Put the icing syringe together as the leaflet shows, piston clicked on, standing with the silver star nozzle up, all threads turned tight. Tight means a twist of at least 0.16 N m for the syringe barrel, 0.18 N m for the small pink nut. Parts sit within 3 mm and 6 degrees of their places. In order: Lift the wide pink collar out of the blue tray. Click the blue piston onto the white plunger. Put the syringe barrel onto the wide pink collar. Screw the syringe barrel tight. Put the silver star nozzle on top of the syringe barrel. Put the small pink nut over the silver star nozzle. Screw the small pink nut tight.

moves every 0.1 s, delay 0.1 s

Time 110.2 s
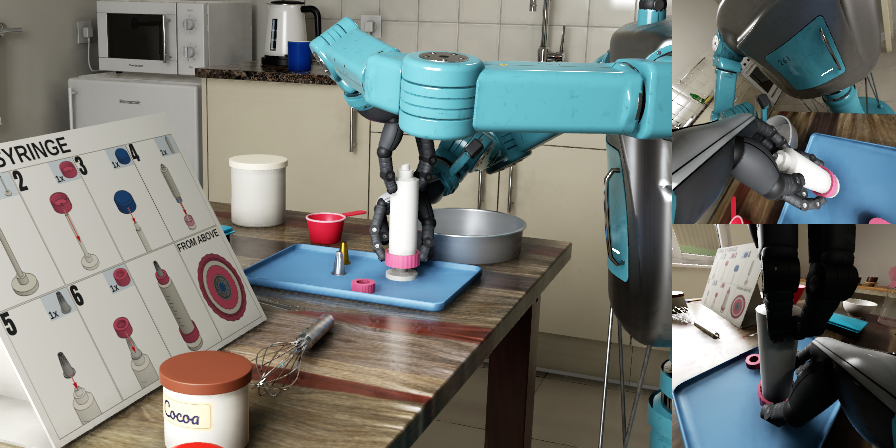C513 R525597615499579439400499501030t517515625i515574625m506545563e575570713 L525570614500600500417500445033t518477624i522428625m503429625e529530539

Lt499501500i501499500m500498500
Rt497525495i502476494 Lt499501500i500498500m500497500
Lt499502500i500498500m500497500
Rt499526494i502475493 Lt498508500i500493500m500492500
Ri502474493 Lt497507500
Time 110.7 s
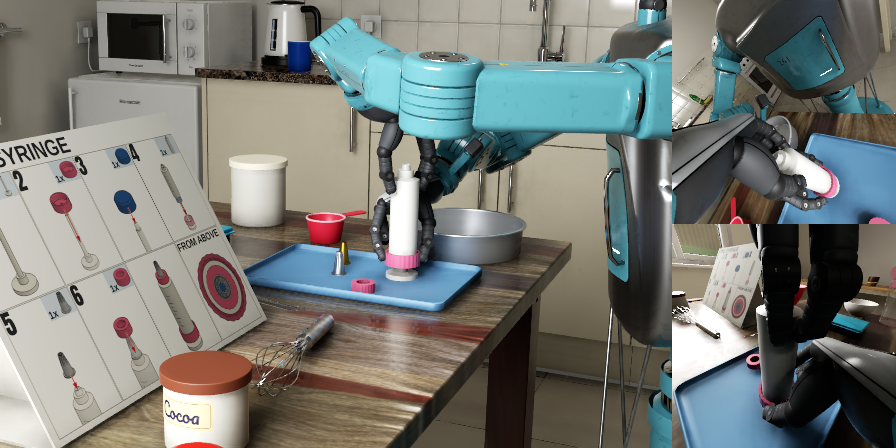C513 R525597615500579439400499500030t514515624i516575625m506545563e575570713 L525570614500600500416500445040t519480625i522424626m503425625e529530539

Rt500528494i503473493 Li499497500m501496500
Rt500529493i503472492 Lt498502500m501499500
L500491500
L499480500500499501500e500487500
L491476506505494506500e501485495
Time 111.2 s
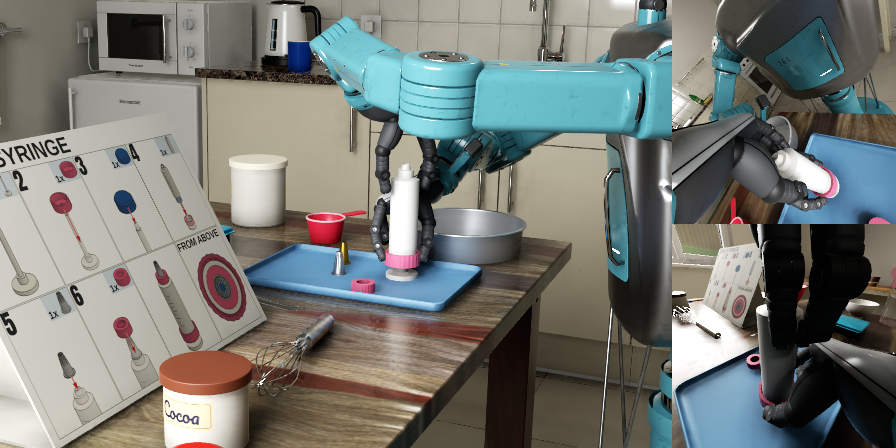C513 R525597615500579439400499499029t514516624i515575625m506545563e575570713 L525569614500600500416500445052t516487625i521420625m504420625e529530539

L481480514512488511500t499498500i500502500m500502500e503490487
Rt501527494i504473493 L475491517518479515500t500492500i500507500m500507500
L473502516521472516500t500492500i500508500m500509500
L474513510520467511500t500494499i500504499m500502499
L474520505517464503500t500500499i500502500m500501500
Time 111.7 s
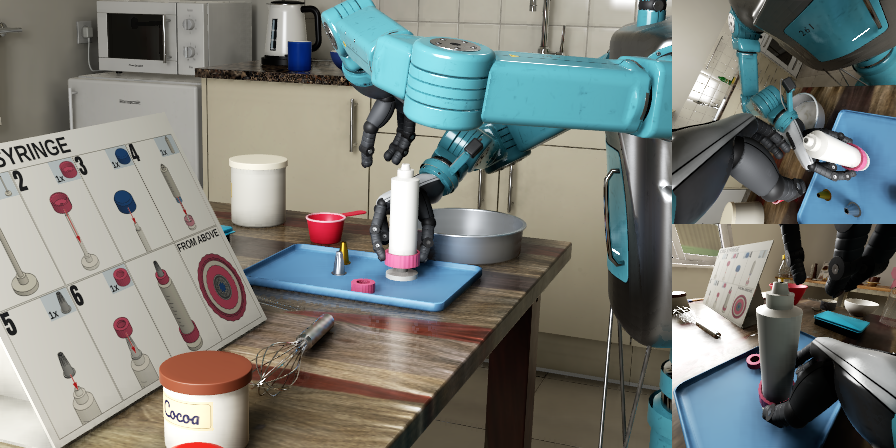C513 R525597615500579439400499499029t514516624i517575625m506545563e575570713 L515562621478596518435499424040t515481625i521426626m504426625e531527531

Rt501528493i502473492 L475527498512463493500t500497500i500504500m500505500e509511476
L477530493508464485500m500504500
L479528491502470476500m500504500
L480525492496477468500t500498500i500502500
L479523493492483464500t500489497i500508498m500504499
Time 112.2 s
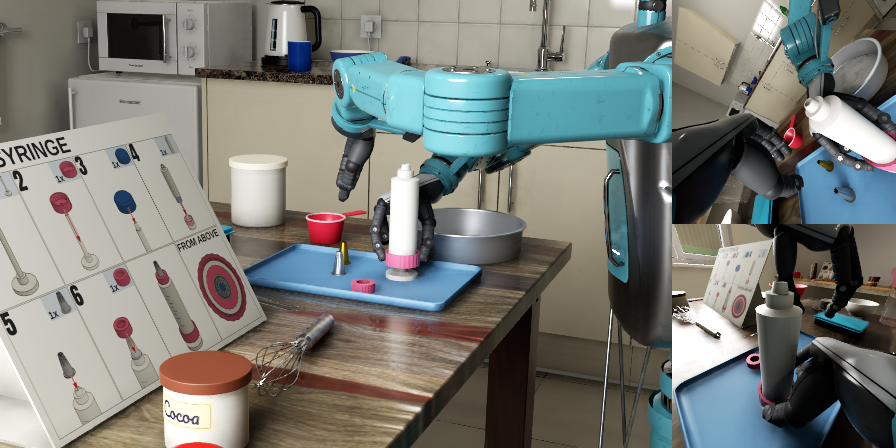C513 R525597615500579439400500500029t514516624i517575625m506545563e575570713 L502576619486597518497518402031t516477624i521431625m504431625e534534523

L480524493491488464500t499500500i501500500m499500500
L483521493493493471500t500493499i500504499m500502499
L486519494495496481500t500504501i500496501m500499500
L491512496497498492500m500499501
L496506498499499498500m500499501
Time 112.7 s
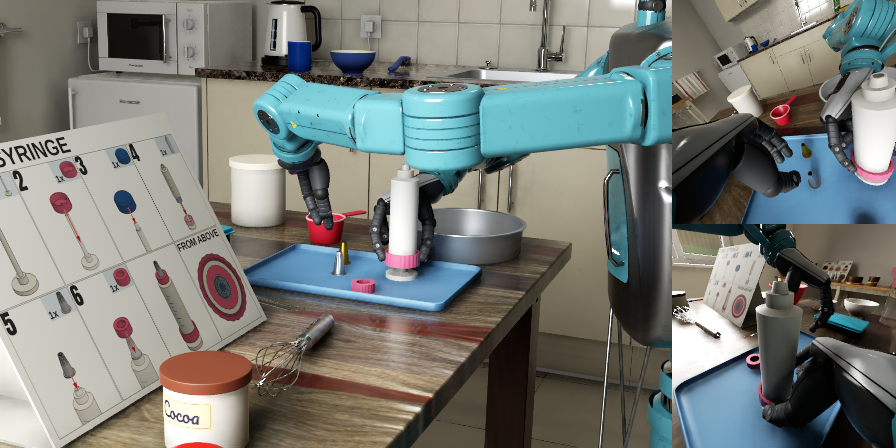C513 R525597615500579439400499499029t514516624i517575625m506545563e575570713 L495586616533594506518500402024t515472624i521434625m504432624e530540537

L499501500500500500500
Rt502527494
L500500500
hold
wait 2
L506509502e501500497
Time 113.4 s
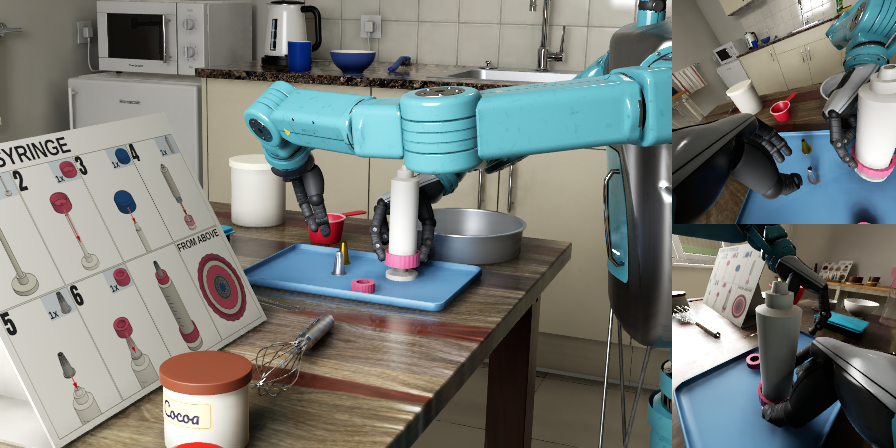C513 R525597615500579439400499499029t515516624i517575625m506545563e575570713 L495587615533594506518500402028t515475624i521432625m504432625e530540537

L513519503
L516525503
L514527503
L508525502
L504521500
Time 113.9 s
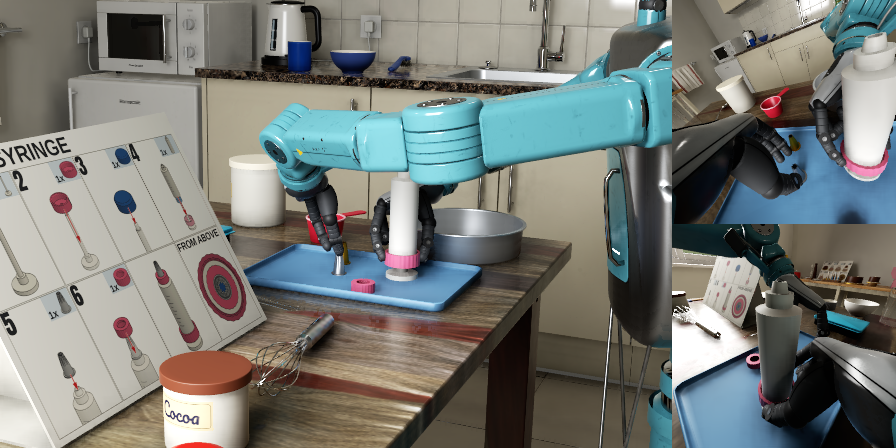C513 R525597615500579439400499499029t515516624i517575625m506545563e575570713 L501597617533594506518500402028t515475624i521432625m504432625e531545535

L501511500
Rt502527495i501474493 L500504500
hold
hold
hold
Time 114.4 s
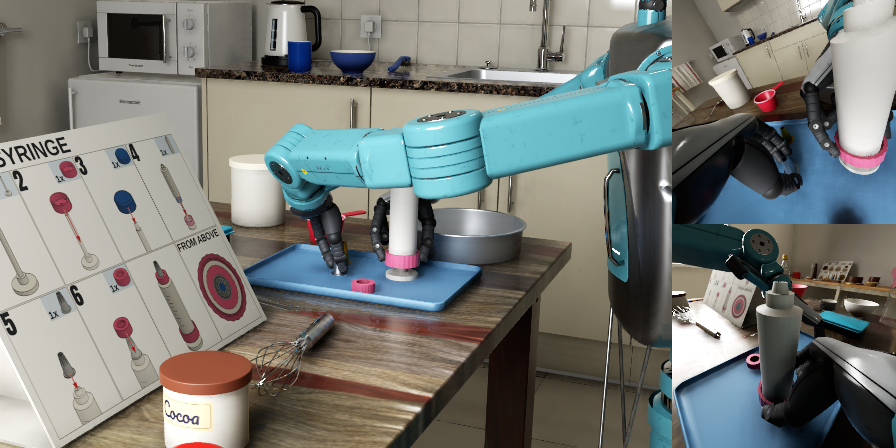C513 R525597615500579439400499499030t516515625i515575625m506545563e575570713 L502601617533594506518500402028t515475624i521432625m504432625e532546535

Rt501526495i503476494 Lt500496500i500505500m500505500
hold
Rt501525494i503477494 Lt500496500i500505500m500505500
Lt500497500i500505500m500505500
Rt500525495 Lt500497500i500505500m500505500
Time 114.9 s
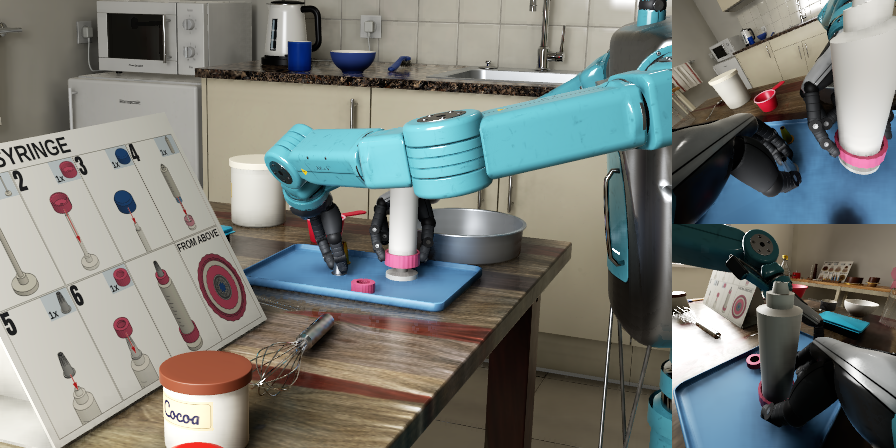C513 R525597615500579439400499499030t516515625i515575625m506545563e575570713 L502601617533594506518500402019t515471624i521437625m504437625e532546535

Rt501528494i504474493 Lt500497500i500505500m500506500
Rt501529493i504473492 Lt500497500i500505500m500506500
Lt500496500i500505500m500506500
Lt499500500i500502500m500501499
Rt501530493i503472492 Lt500495499i500503499m500501499
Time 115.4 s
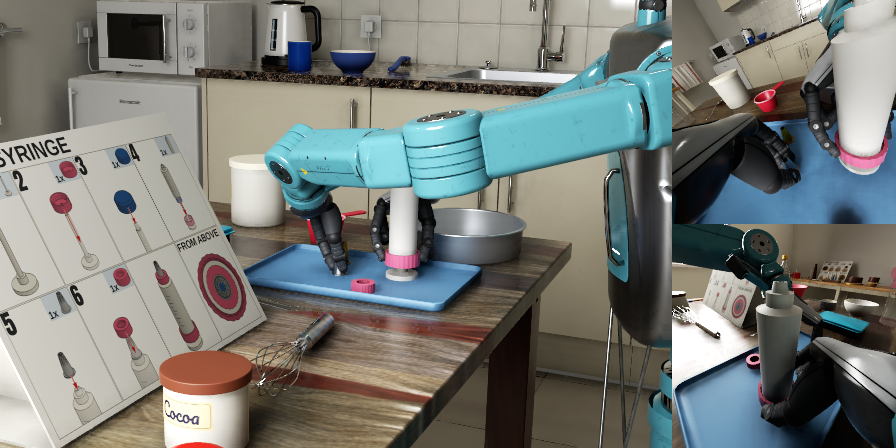C513 R525597615500579439400499499030t516515624i516575625m506545563e575570713 L502601617533594506518500402010t515469625i521443626m504444626e532546535

Lt501491497i500505498m500502498
Lt501488496i499506497m500504498
Rt500529493i503473492 Lt500492498i499504498m501503499
hold
Rt500528494i503474493 Lt500494499
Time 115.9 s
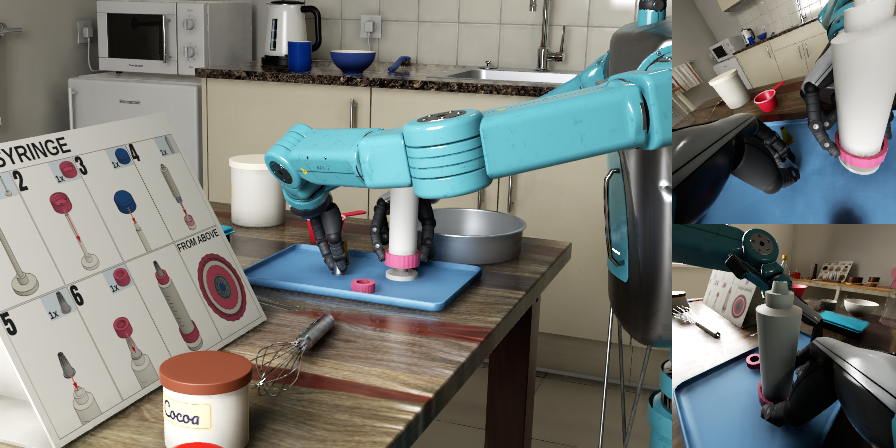C513 R525597615500579439400499499030t516515624i516575625m506545563e575570713 L502601617533594506518500402008t516467624i521444625m504443626e532546535

hold
L500498500
L500488500
L501474500
L504458499501501501500e498476491
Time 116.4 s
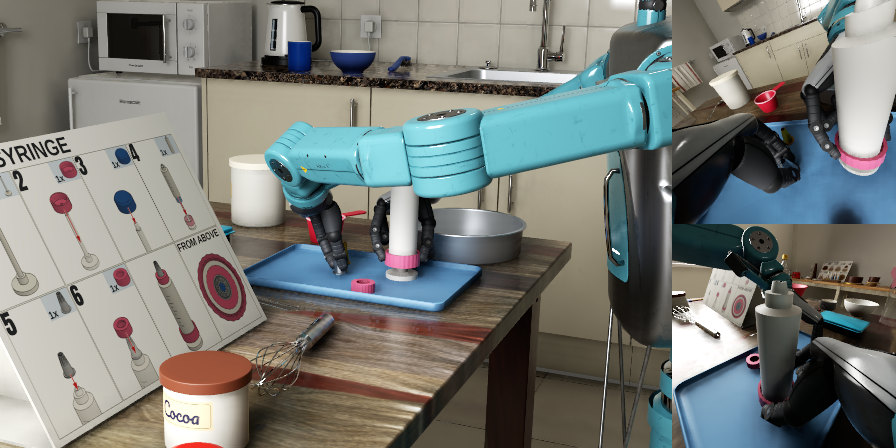C513 R525597615500579439400499499030t516515624i517575625m506545563e575570713 L502598617533594506518500402009t515468624i521444625m505443626e531544534

L507447499501502502500e499470489
L509440499501502503500e501468489
L511438499501503504500t501492497e502469491
L515440499501503506500t501491497i500505498m500504498e503469490
L522445498500504506500t501490497i500506498e505471488
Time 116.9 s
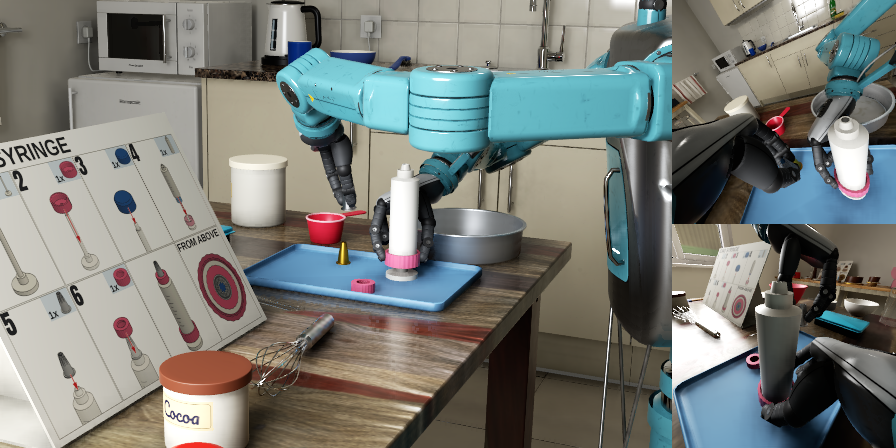C513 R525597615500579439400499499030t516515624i517575625m506545563e575570713 L506569616528596507515503401008t516467624i521444625m505443626e532528528

L535461497500503505500e508478482
L546478496501503503500e510486478
L540495496
L526504497500501500500
L512506499
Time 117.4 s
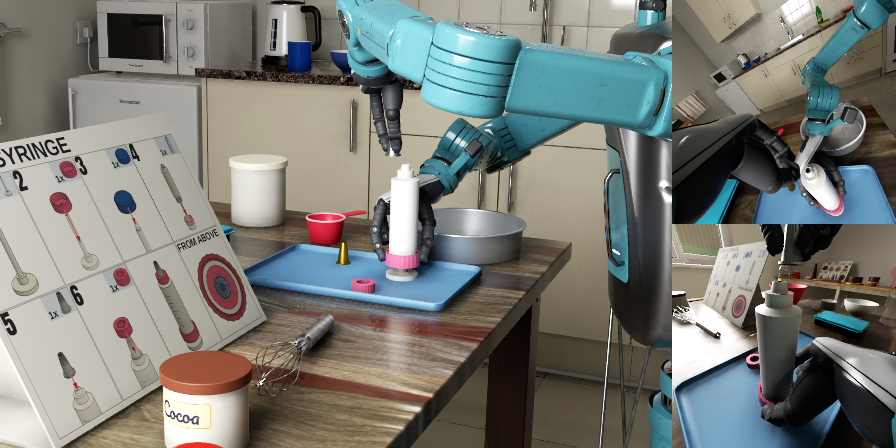C513 R525597615500579439400499499030t516515624i517575625m506545563e575570713 L523556614521598507510505401008t516467624i521444625m504444626e536521520

Lt500492498i499504499
Lt500494498i499503499m500503498
L500500500
hold
Lm500503499
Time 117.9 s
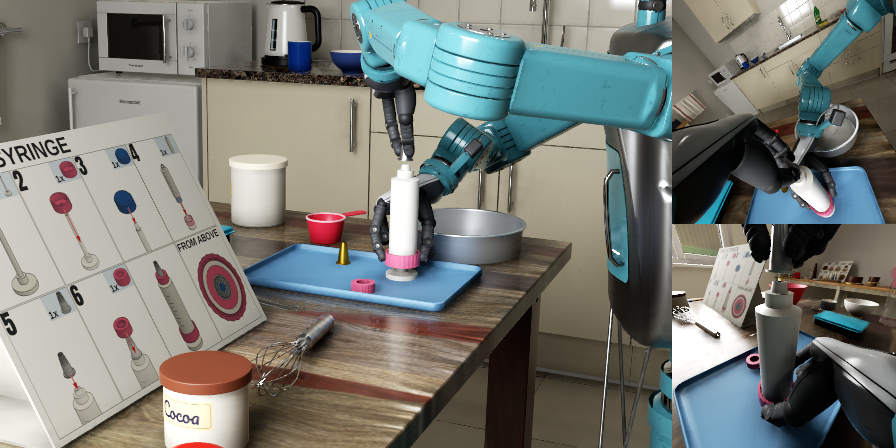C513 R525597615500579439400499499030t516515624i517575625m506545563e575570713 L526557614521598506510504401009t516467624i521444625m504444625e536522519

hold
hold
L500504500501500499500
L500508500501500498500
L499510500
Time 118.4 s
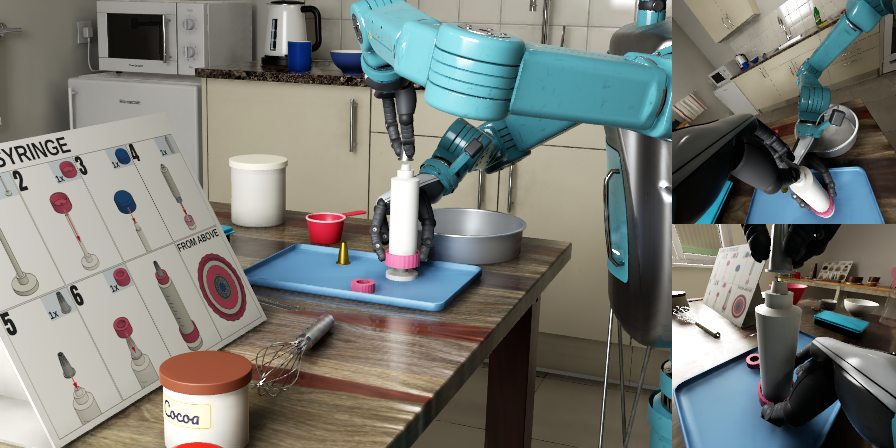C513 R525597615500579439400499499030t516515624i517575625m506545563e575570713 L526558614522597507510505401008t516467624i521443625m504443625e536523519

L499508500500500499500
L500505500
hold
hold
Lt499495499i500503499m500502499
